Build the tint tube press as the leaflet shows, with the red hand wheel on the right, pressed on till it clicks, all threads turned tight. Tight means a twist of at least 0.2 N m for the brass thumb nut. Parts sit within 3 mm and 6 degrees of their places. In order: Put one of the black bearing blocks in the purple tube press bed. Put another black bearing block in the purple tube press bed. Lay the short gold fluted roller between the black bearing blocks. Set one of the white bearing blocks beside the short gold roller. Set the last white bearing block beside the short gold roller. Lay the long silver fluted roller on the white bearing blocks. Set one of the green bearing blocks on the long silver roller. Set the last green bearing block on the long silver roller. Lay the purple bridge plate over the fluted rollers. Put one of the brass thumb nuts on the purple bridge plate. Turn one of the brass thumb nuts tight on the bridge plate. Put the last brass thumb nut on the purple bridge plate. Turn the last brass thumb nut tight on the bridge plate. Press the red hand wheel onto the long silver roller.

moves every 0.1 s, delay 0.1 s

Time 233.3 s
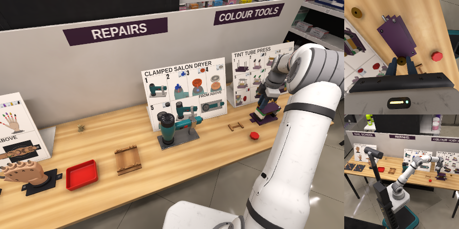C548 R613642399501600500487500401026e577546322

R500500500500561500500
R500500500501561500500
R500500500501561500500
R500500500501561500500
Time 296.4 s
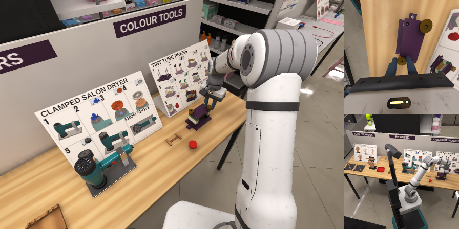C548 R547643396501600501419500558026e546535317

R500499499500562501500
R500499499501562500500
R500499499501562500500
R501499499501562500500
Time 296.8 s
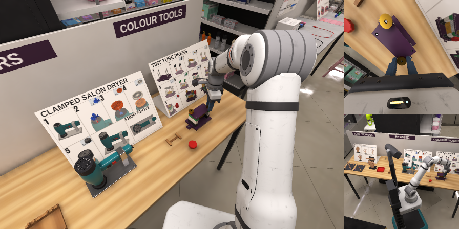C548 R547643396501600501503499600026e546535317

R500499499501562500500
R500499499501562500500
R501499499501560500500
R501499499500549500500
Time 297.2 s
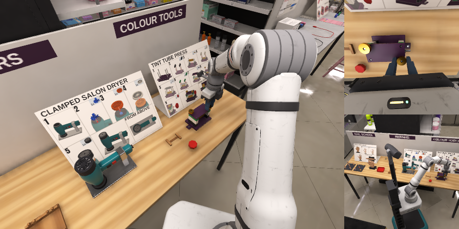C548 R547643396501600501578499562026e546535317

R501499499500536500500
R501499499500520500500
R501499499500508500500
hold
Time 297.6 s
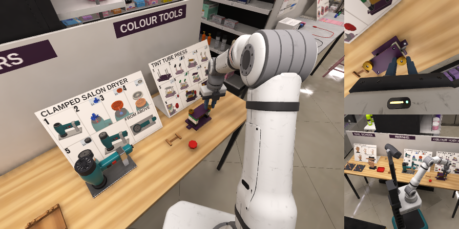C548 R547643396500600501597499523026e546535317

hold
R501499499500488500510
R500499499500474500509
R500499500500458500500
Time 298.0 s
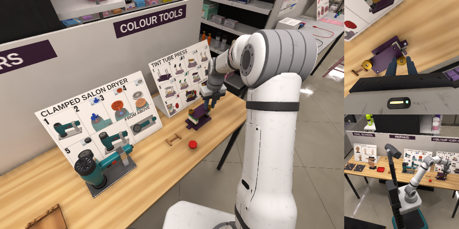C548 R547643396500600501595499533029e546535317

R499499500500446500500
R499500500499440499500
R500499500499439499500
R500499500499439500500
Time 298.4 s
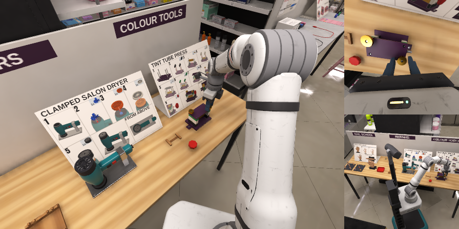C548 R547643396501600501546499589035e546535317

R500500500499439500500
R500500500500439500500
R500500500500439500500
R500500500499439500500
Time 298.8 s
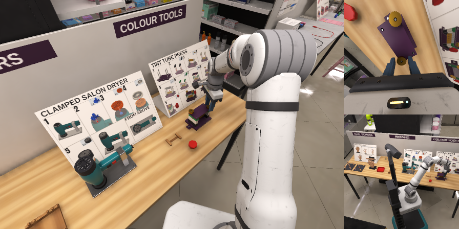C548 R547643396501600501462499593035e546535317

R500500500499439500500
R500500500500439500500
R500499499500439500500
R500499499500438499500
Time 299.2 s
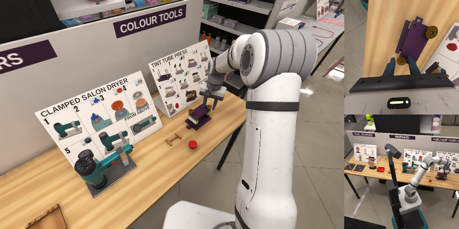C548 R547643396500600501405500531035e546535318

R500500500499438499500
R500500500499439500500
R500500500499439500500
R500500500500439500500
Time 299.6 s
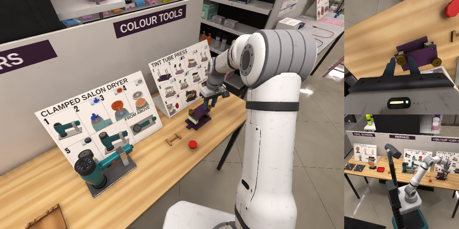C548 R547643396500600501415501447035e546535318

R500500500500439500500
R500499500500439500500
R500499500500439499500
R500499500500439499500
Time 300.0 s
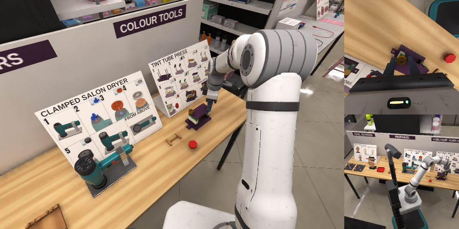C548 R547643396500600501476501403035e546535317

R500500500499441500500
R500500500499451500500
R500500500500466500481
R500500499500491500500
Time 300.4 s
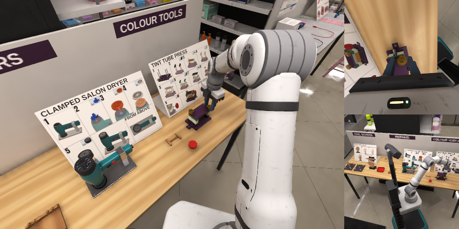C548 R547643396501600500558500419035e546535318

R500500499500516500500
R500500500500538500500
R500500500501551500500
R500499500501556500500
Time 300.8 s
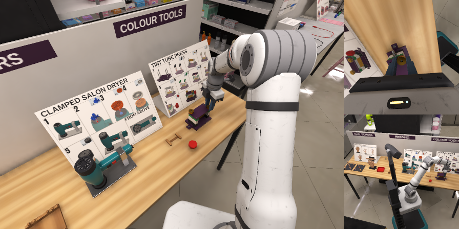C548 R547643396500600500532500405025e546535318

R500499500501557500500
R500499500501557500500
R500499500501557500500
R500499499501557500500
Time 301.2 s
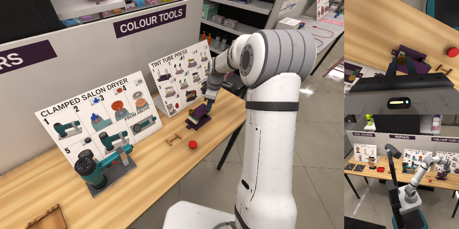C548 R547643396501600500454501411025e546535318

R500499499501557500500
R500499499501557500500
R500499499501555500500
R500499499501546500500
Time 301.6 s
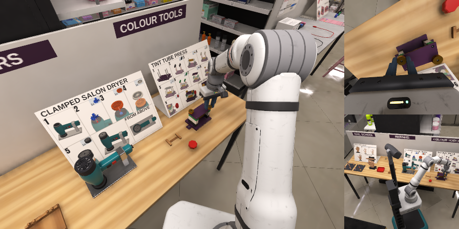C548 R547643396501600501407501463025e546535317

R500499499500536500500
R499499499500531500500
R499499499500531500500
R499499499500532500500
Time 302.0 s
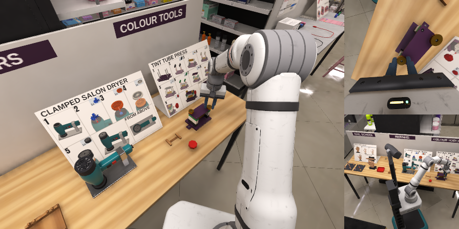C548 R547643396501600501403501524025e546535317

R499499499501533500500
R499499499501533500500
R499499499500532500500
R499499499500532501500
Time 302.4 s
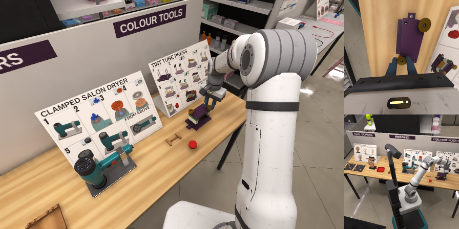C548 R547643396501600501424500565025e546535317

R499499499500533501500
R499499499500533500500
R499499499501533500500
R499499499501533500500
